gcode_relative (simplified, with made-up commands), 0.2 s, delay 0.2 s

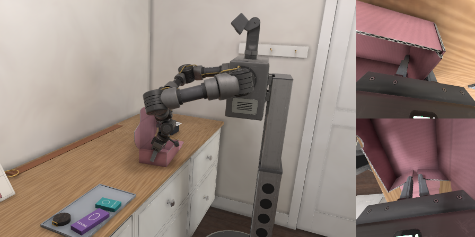R 505 -61 78, 0 0 -100, 100 1 0, 15. L 503 149 37, 36 0 -93, -1 100 0, 32. Base. Camera -19 1547 708, 26 -92 -28, -96 -28 4

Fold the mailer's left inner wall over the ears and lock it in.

T1 G91 G1 X0.0 Y0.0 Z0.0 A0.0 B0.0 C0.0 S17.9
T2 G91 G1 X0.0 Y3.2 Z1.7 A0.0 B0.0 C0.0 S0.0
